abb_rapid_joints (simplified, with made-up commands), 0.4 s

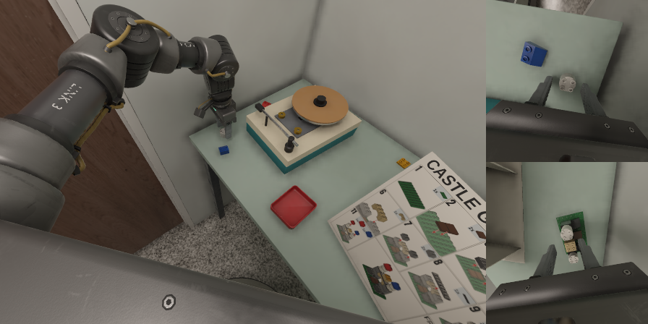R joints 128 74 -131 101 -84 8 -123, 412 -567 180, 0 0 -100, 84 -54 1, 43. L joints 92 11 -127 58 -58 20 96, 644 209 30, 0 0 -100, 72 69 0, 55. Torso joints 738. Base. Camera 120 16 622, 56 13 -82, 23 -97 0
T_ROB_R: MoveAbsJ [127.8,74.2,-130.8,101.3,-84.0,8.3,-123.2], v10, fine, tool0;
T_ROB_R: g_MoveTo 42.7;
T_ROB_L: MoveAbsJ [91.6,10.9,-126.9,58.1,-58.5,19.7,96.2], v10, fine, tool0;
T_ROB_L: g_MoveTo 55.1;
Set_torso [737.5];
Set_base [0.0,0.0,0.0];

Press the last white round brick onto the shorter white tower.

T_ROB_L: MoveAbsJ [90.5,10.5,-127.2,57.0,-57.8,19.6,95.4], v30, fine, tool0;
Set_base [-0.2,0.0,0.0];
